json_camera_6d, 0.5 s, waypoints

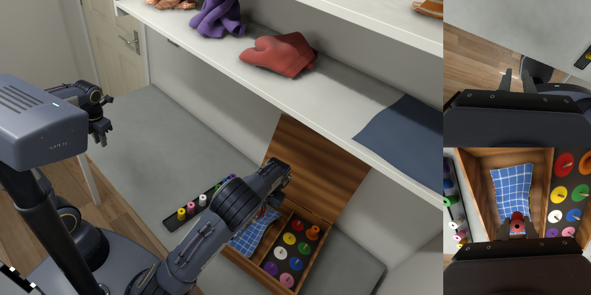R 152 229 1057, -10 70 71, 80 48 -36, 28. L -460 -22 1084, -10 70 70, 87 40 -28, 23. Base. Camera 1835, 10 -70 -70
{"right": {"position": [0.152, 0.229, 1.057], "rotation": [0.588, -0.530, 0.611, 0.803, 0.476, -0.359], "gripper": 0.028}, "left": {"position": [-0.460, -0.022, 1.084], "rotation": [0.477, -0.587, 0.654, 0.873, 0.401, -0.277], "gripper": 0.023}, "base": [0.000, 0.000, 0.000]}

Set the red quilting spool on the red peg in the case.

{"right": {"position": [0.306, 0.250, 1.083], "rotation": [0.588, -0.533, 0.608, 0.803, 0.474, -0.362], "gripper": 0.024}, "left": {"position": [-0.460, -0.022, 1.084], "rotation": [0.477, -0.586, 0.655, 0.873, 0.401, -0.277], "gripper": 0.023}, "base": [0.000, 0.000, 0.000]}
